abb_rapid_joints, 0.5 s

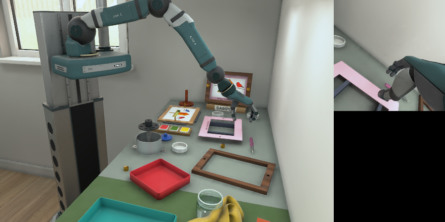R joints -39 67 78 -6 10, 581 454 88, 0 13 -99, 85 52 7, 52, tips 15 14 124, 24 80 126, 6 81 125. Torso joints 771. Base. Camera 1138 -538 507, -68 65 -34, 69 72 0
MoveAbsJ [-39.3,66.7,78.5,-6.5,9.7], vmax, fine, tool0;
g_MoveTo 51.6;
Set_thumb [14.8,13.8,124.4];
Set_index [23.8,80.0,125.6];
Set_middle [6.3,80.7,125.2];
Set_torso [770.7];
Set_base [0.0,0.0,0.0];

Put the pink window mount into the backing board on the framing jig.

MoveAbsJ [-42.0,64.8,82.7,-10.3,12.2], vmax, fine, tool0;
g_MoveTo 51.2;
Set_thumb [14.9,13.7,124.4];
Set_index [23.8,80.1,125.5];
Set_middle [6.2,80.8,125.1];
Set_base [-0.1,0.0,0.0];
